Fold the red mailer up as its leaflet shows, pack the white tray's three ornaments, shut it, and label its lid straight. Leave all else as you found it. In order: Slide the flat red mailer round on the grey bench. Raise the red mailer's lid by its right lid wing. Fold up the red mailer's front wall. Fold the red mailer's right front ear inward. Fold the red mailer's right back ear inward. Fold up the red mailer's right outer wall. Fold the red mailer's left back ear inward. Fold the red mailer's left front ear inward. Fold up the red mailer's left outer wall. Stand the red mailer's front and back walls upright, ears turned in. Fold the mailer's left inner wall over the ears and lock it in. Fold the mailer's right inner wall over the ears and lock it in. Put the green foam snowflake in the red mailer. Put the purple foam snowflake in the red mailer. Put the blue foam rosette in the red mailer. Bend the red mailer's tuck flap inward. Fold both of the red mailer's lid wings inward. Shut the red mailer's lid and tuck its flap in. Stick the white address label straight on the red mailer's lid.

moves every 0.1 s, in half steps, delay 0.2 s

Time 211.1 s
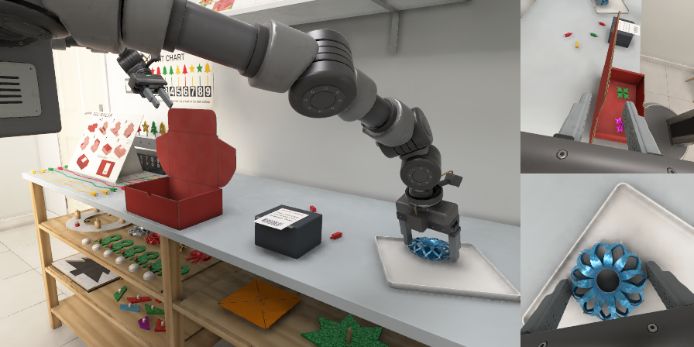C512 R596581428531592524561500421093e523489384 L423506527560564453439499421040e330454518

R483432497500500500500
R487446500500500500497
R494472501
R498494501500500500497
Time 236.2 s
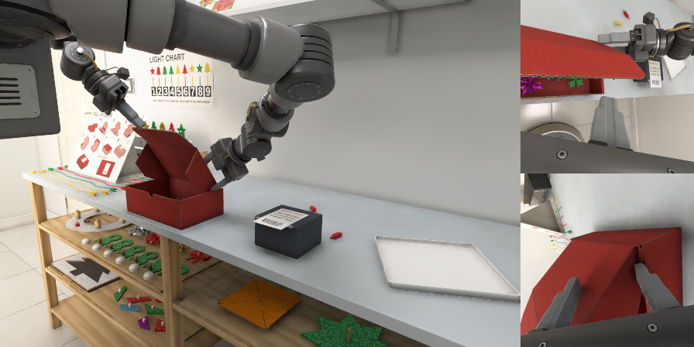C512 R462555490435557551546582467068e518485399 L423518474568573502552455427000e335452517

L529502495
hold
hold
hold
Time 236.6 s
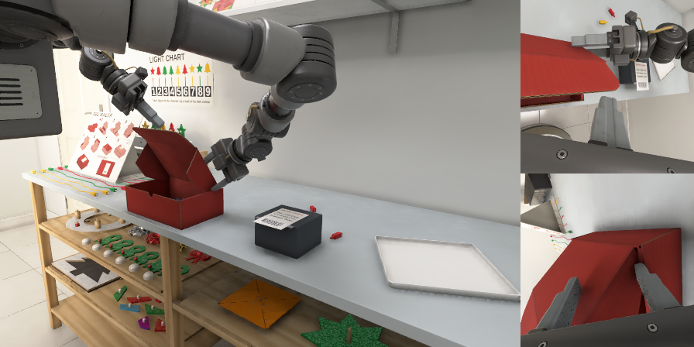C512 R462555490435556551546583467068e518485399 L437517470570571498548451428000e346453515

hold
L503502501
hold
L502502504
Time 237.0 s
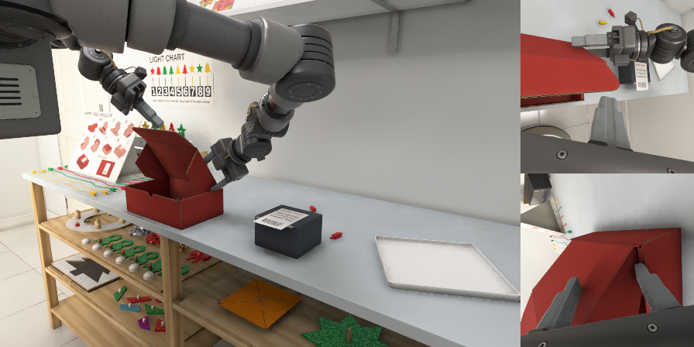C512 R462555490435557551546582467068e518485399 L437517470570571498548450428000e345453515

hold
hold
hold
L510510511
R498514496499498498500 L515524517
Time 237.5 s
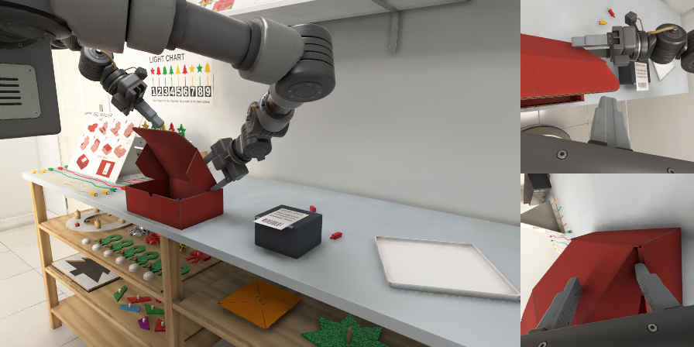C512 R462555490435557551546582467068e518485399 L437517470570571498548450428000e346453515

R496514497503498496500 L504548503501498502500
R496514496505498493500 L488568484504496504500
R492514493511498490500 L488584484508494507500
R491514491513498487500 L496592493507492510500
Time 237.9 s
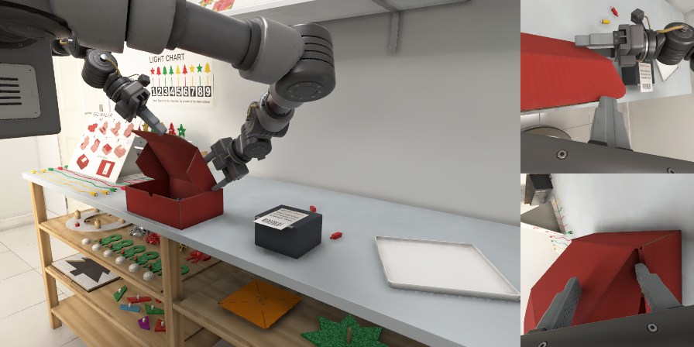C512 R462555491436557552547582468069e518485399 L437523471570572499549451428000e346458516

R489514487513496487500 L504592503507492510500
R488514486515496486500 L505584506509492509500e538552486
R488514486515496486500 L503554505e522530491
R489512487516496488500 L502526504
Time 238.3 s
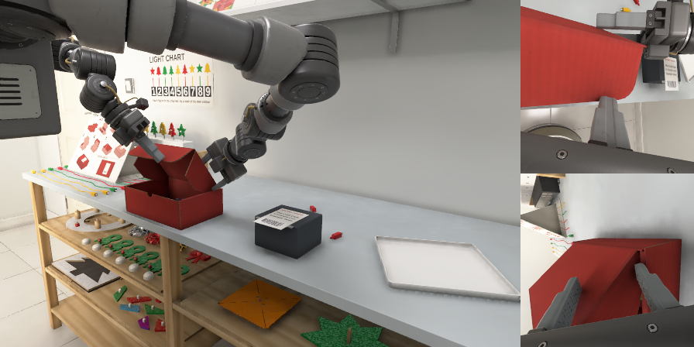C512 R462555490442556558554581477068e520485396 L436541469565576506555458428000e354468514

R489514487516498488500 L502530504502498504500
R488514486517498485500 L504546507503496505500
R490516485517496485500 L504538504
R491516487517496485500 L504522503501498502500
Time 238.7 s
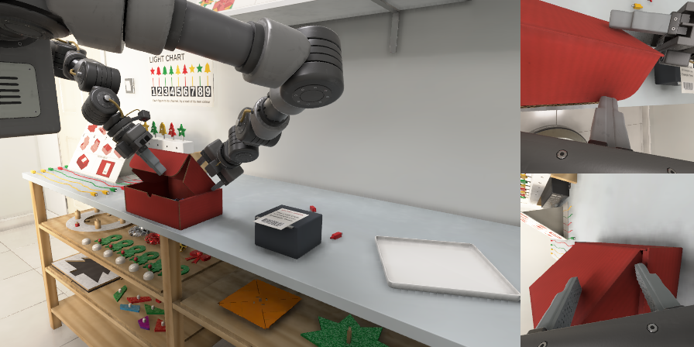C512 R460555489447553566563577488069e521487393 L437549469562578509558462428000e357474513

R491516487516498488500 L504524503
R491516487517498485500 L505534506
R491516487517498485500 L503528505
R491516487517498485500 L502516504
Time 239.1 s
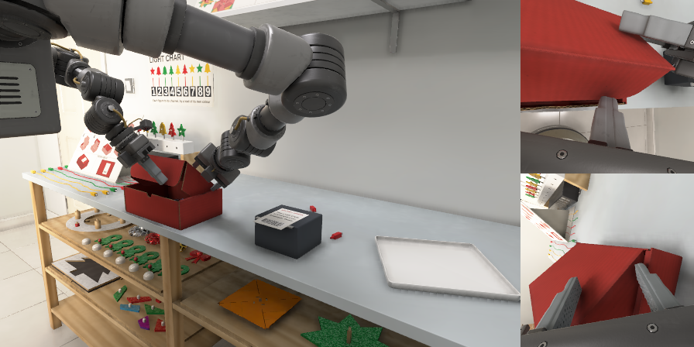C512 R459555487453548574571571499069e521490390 L437555470561578511560463429000e358479512

R491518487517498485500e496522491 L502512504
R490518485519498484500 L502512504
R490520485520496481500 L501508502
R490520485520496481500
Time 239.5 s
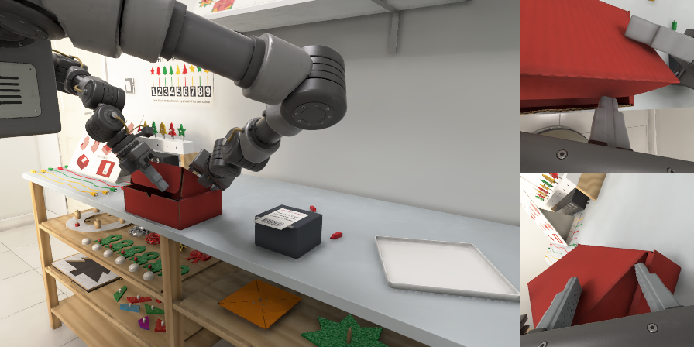C512 R459556486459542581579561509069e521495387 L437559470561579510560463429000e357483511

R491522487522496480500 L503498501
R490522485522496480500 L503498501
R490524485519498480500
R491524487517498480500
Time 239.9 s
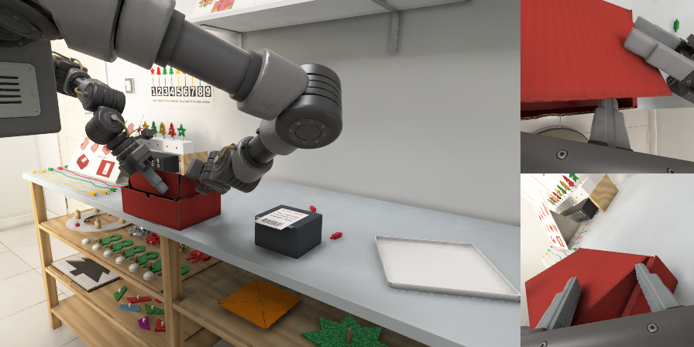C512 R457556485463531588586548519070e519501384 L437560470561579510560463429000e356485511

R492520488509498487500 L501496502
hold
hold
hold
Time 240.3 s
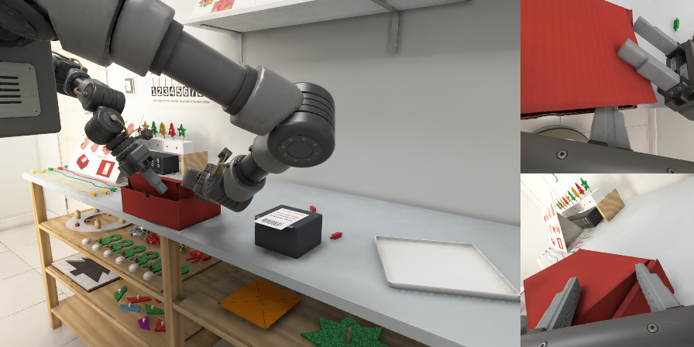C512 R457558484467523592590536524069e517508382 L437560469561579510560463429000e356485511

L479472495497496499500
L455448491496490500500e502446508
L444438521490482503500e477426520
L445444556485478505500e442426526
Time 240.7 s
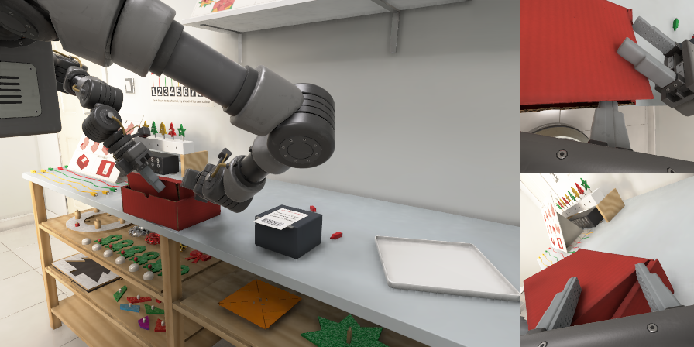C512 R457558484467523591590536524069e516508382 L434557468560579510561462430000e356484511

L456456578483478506500
L471476577485480505500
L493508559
L512532539
